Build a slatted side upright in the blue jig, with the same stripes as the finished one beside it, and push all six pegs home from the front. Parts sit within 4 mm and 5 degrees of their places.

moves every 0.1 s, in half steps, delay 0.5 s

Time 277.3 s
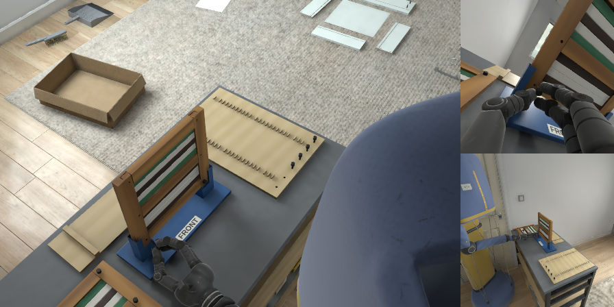C550 R453776400430499571563453562000t500488677i515514678m485505676e616742328

R505498514500504500500 B498499508
R507498520 B498498510
R509498524500504500500 B497497511
R513500530500506500500 B496496514
R513498534500508500500 B495496516
R515498539500508500500e495498514 B495496517
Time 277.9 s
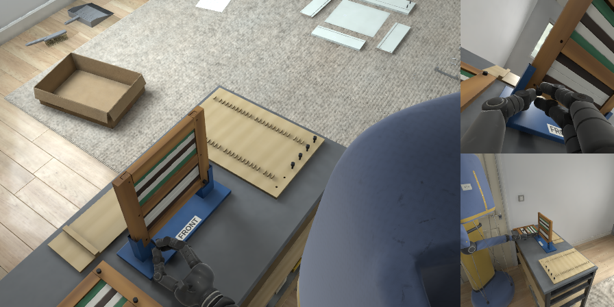C550 R453776400430499571563453562000t500488677i515514678m485505676e616742328

R517498541500508500500 B494495519
R516500545500508500500 B494495520
R518500545500508498500 B494495521
R518498547500510498500 B494495522
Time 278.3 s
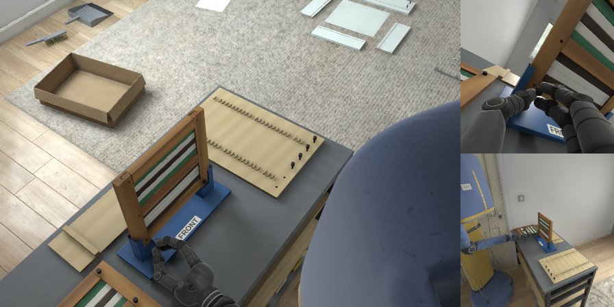C550 R453776400430499571563453562000t500488677i515514678m485505676e616742329

R518498549500510500500 B493494523
R518500547500510500500e497500514 B493494523
R520498549500510500500e497500516 B493495523
R518498549500510500500 B494495522
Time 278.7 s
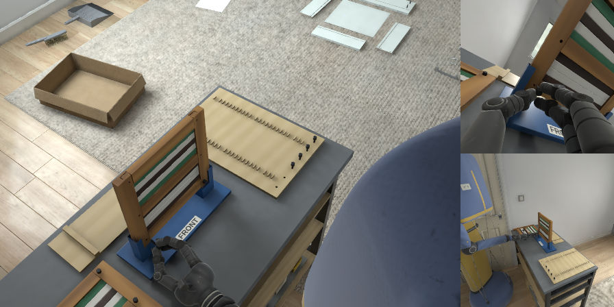C550 R453776400430498571564453562000t500488677i515514678m485505676e616741331

R518498549502510500500 B494494522
R518498545502508500500 B494494521
R516498543500508500500 B494495520
R515498539500508500500 B495496519
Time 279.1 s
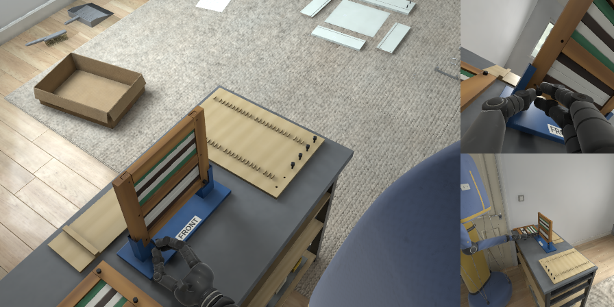C550 R453776400430499571563453562000t500488677i515514678m485505676e616741333

R513498532500508500500 B495496517
R511498530500506500500e500498512 B495496515
R511498526500504500500 B496497513
R509498522500504500500 B497498511
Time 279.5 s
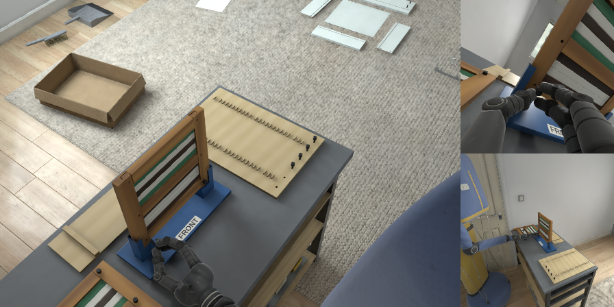C550 R453776400430498571563453561000t500488677i515514678m485505676e616741335

R505500516500504500500 B498498509
R504500512500504500500 B498498506
R504498508 B499499504
hold
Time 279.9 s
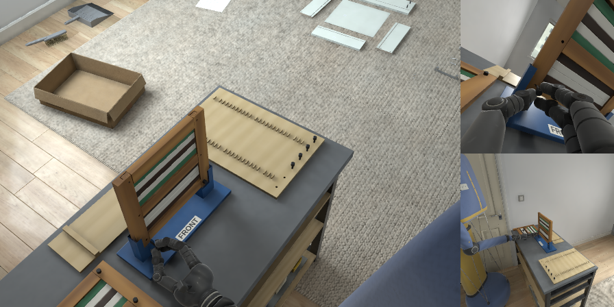C550 R452776399430499571563453562000t500488677i515514678m485504676e616741337

hold
hold
hold
hold
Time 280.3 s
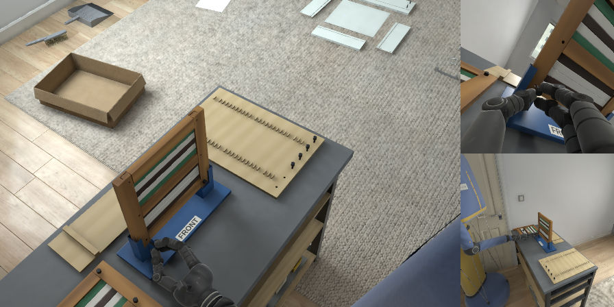C550 R452776399430499571563453562000t500488677i515514678m485504676e615741337

hold
R494504506500496500500
R487508514498494498500
R485504513498496498500
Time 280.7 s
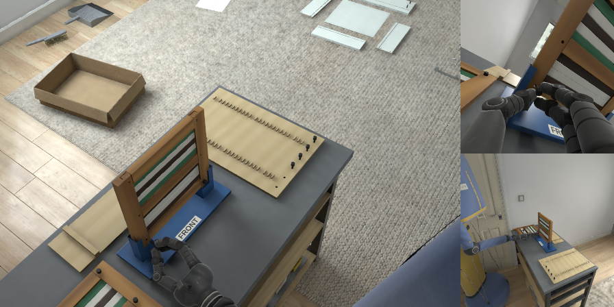C550 R452776399430499571563453562000t500488677i515514678m485504676e615741338

R486500509
R486498505500498500500
R486498505
R488498506
R490498506
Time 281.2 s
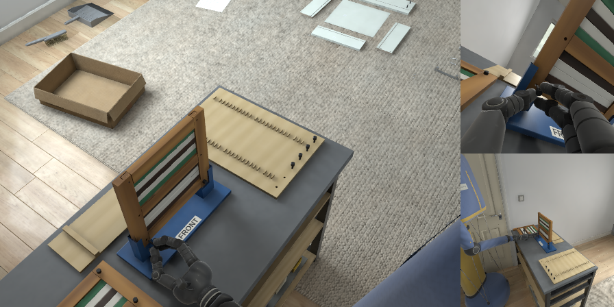C550 R450777402428500569562453564000t500488677i515514678m485504676e615741339

hold
hold
hold
hold
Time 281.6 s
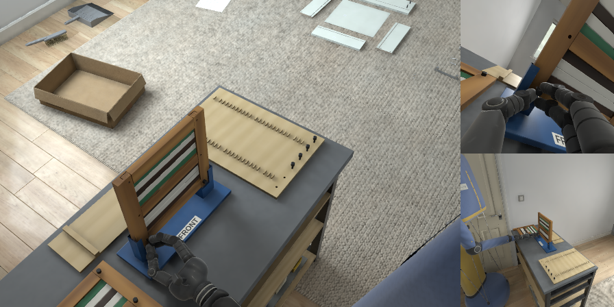C550 R447778404427500569561454564000t500488677i515514678m485504676e613740341

hold
Rt500503499i500494498
Rt500499500i500499500
Rt500498500i500501500m500502500
Rt500497500i500502499m500503500
Rt500495500i500503499m500505500
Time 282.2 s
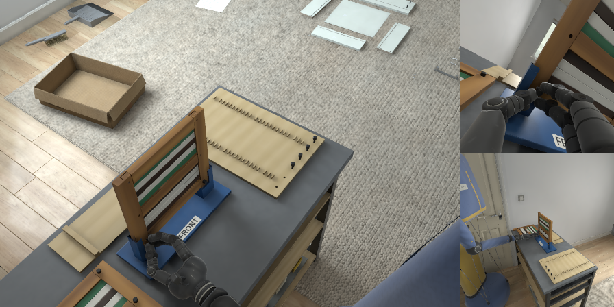C550 R447778404427500569561453564000t500489676i515514678m485504675e612740341

Rt500492501i500504499m500509502
Rt500490502m500512503
Rt500489502m500514504
Rt500488503i500498500m500509503
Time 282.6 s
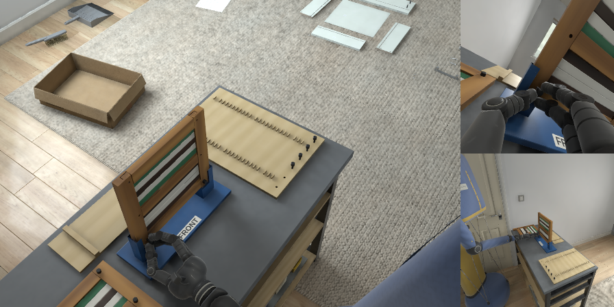C550 R447778404427500569561453564000t500489676i515517679m485504675e612740341

R496498496t500487503i500497500m500502501
R502500490t500487504
R509500484t500487504
R515500483t500488504
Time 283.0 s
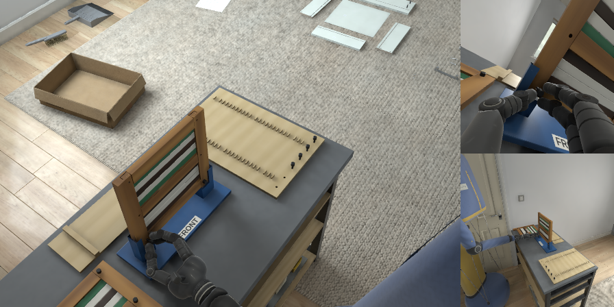C550 R447777404427500569561454564007t500487674i515520678m485513676e612740341

R517498483
R513498486t500502500
R506500494t500507499
R502498498t500508498
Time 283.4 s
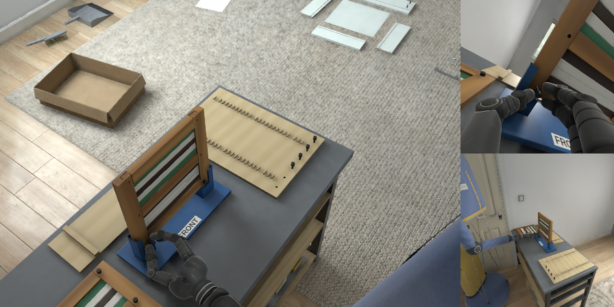C550 R448777404427500569561454564013t500482675i515518678m485518678e613740341

Rt500505499
hold
hold
hold
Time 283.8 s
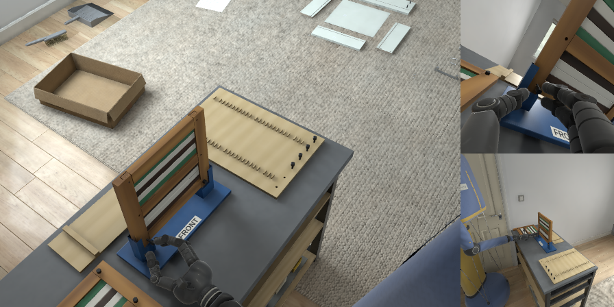C550 R451778401427500569561454564021t500474678i515518678m485518678e616741339

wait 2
R516492505e515502515
R530486511
R526484513
R512488510
R500494508
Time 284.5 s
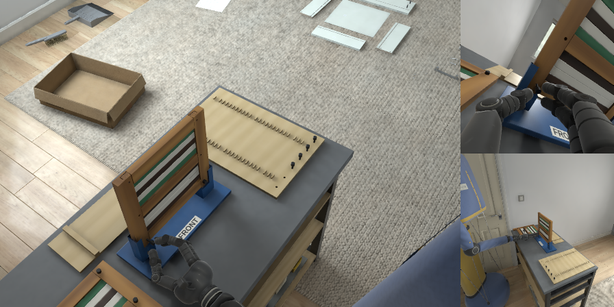C550 R451777401427500569561454564015t500481677i515518678m485518678e616741339

R492496504
R490496502
R490496500
R490496500
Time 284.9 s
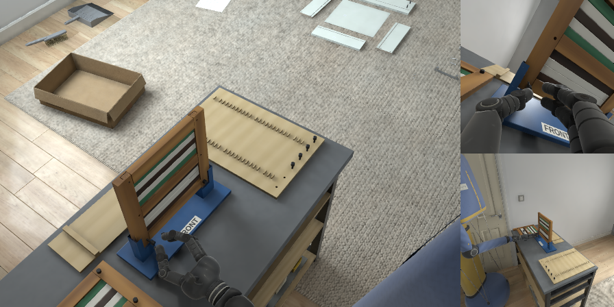C550 R456775403427500569561454564015t500481677i515518678m485518678e622741342

R490494500
R490496502
R488498504
R490498504
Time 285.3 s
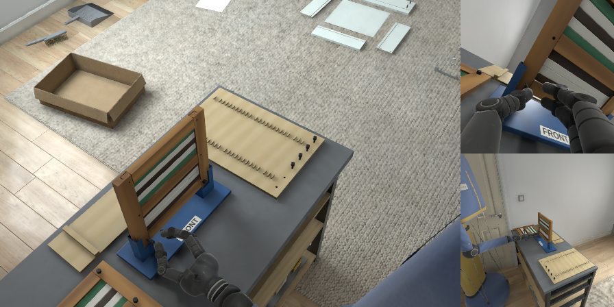C550 R455774405427500569561454564015t500481677i515518678m485518678e621741343

R492498504
hold
hold
R504496496
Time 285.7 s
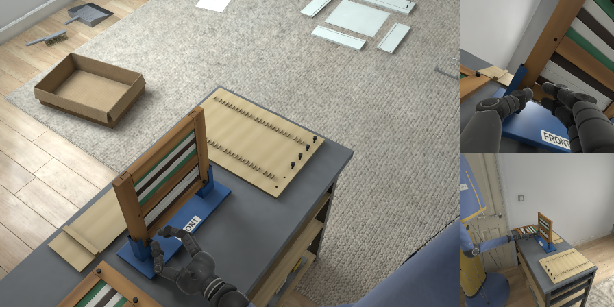C550 R452774405427500569561454564015t500481677i515518678m485518678e619741343

R516496489t500496501i500502500m500502500
R537494477500500498500t500497500e540504499
R555488474500498494500t500498500e568506505
R566470496501490486500e597504524
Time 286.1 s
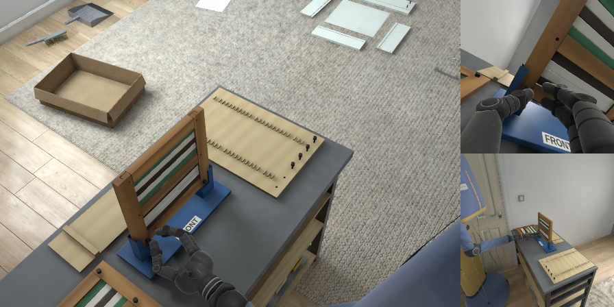C550 R451774406427500568561454565013t500482676i515518678m485518678e618741344

R571452521503484476500e618494560
R577440533503480472500e625482591
R577438537501478470500
R575438539501476470500
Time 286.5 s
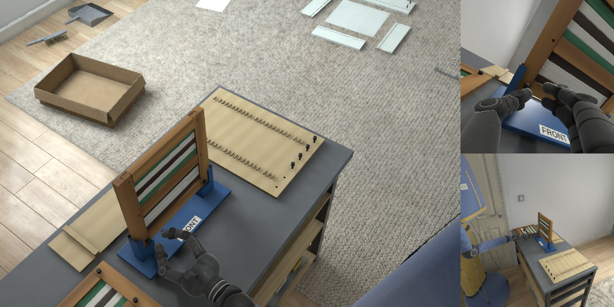C550 R457773403427501568560453565018t500479677i515519678m485519678e623741343

R573438537503476470500e604452608
R573440535503478468500e594442610
R573438537501478468500e588432611
R573436539501478470500e584422617
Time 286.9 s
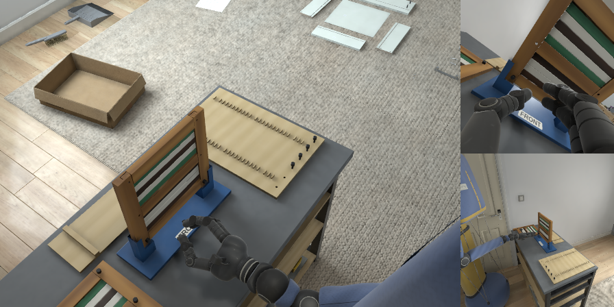C550 R474763407421515559542443571019t500479677i515520678m485520678e647740354

R571438537501478470500
R569440535501478470500
R565444534501478470500
R563448534501480470500
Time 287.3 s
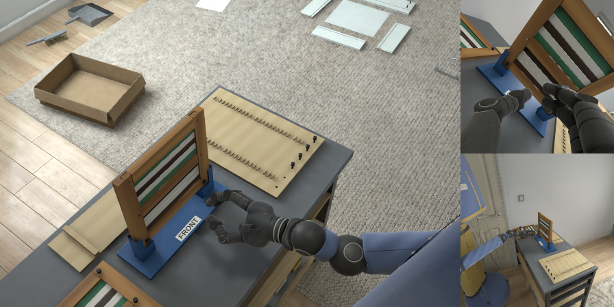C550 R490751415418534546515435575019t500479677i515520678m485520678e670731376

R563448534499480472500e522394611
R561452534499480470500e510390610
R561460540499480468500e496392604
R558468544499478468500e489396594
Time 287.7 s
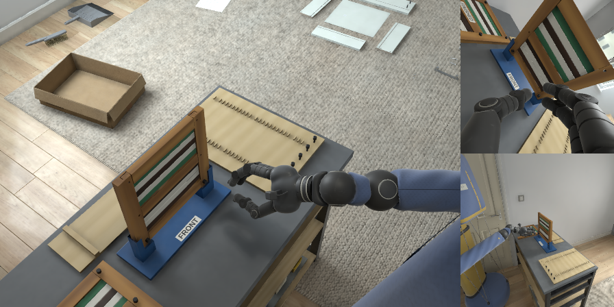C550 R506738423421551534489434574019t500479677i515520678m485520678e686714399

R554478550499478466500
R550490554499478464500
R544506558499480464500
R538520561499480464500
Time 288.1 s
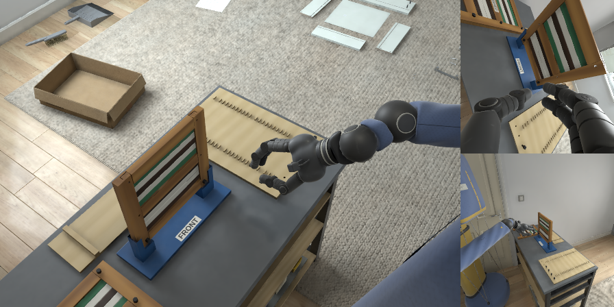C550 R521728430429567524465438570019t500479677i515520678m485520678e692693421

R532536565499478464500
R523550569499478466500e448456542
R515566569501480468500e442438550
R511574570501482468500e434422556
